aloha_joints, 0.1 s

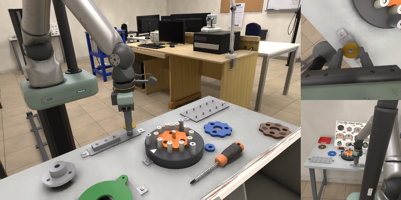R joints -3 40 18 106 -19 37 -27, 526 149 50, 0 0 -100, 87 -50 0, 40. Torso joints 571. Base. Camera 1055 -118 389, -76 51 -40, 58 81 -6
[-0.054, 0.702, 0.315, 1.842, -0.333, 0.650, -0.479, 0.36, 0.571, 0.000, 0.000, 0.000]

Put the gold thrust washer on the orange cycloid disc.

[-0.051, 0.686, 0.342, 1.732, -0.305, 0.778, -0.505, 0.27, 0.571, 0.000, 0.000, 0.000]
